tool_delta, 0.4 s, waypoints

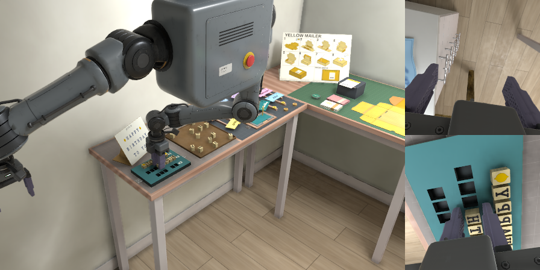R -184 946 1289, 0 100 0, -70 0 71, 29. L -586 792 895, 0 100 0, 71 0 71, 94. Base. Camera 977, 0 53 85, 100 0 0

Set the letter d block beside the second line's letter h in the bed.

R482499472500500504500 B500500500
